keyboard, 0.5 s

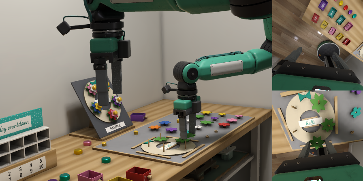R 159 418 1427, 1 100 1, 56 -1 83, 53. L -61 174 911, 0 100 0, 19 0 98, 110. Base. Camera 483, -1 18 98, 100 4 0

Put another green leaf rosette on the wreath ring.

R> a7 f1 s9 e1 x4
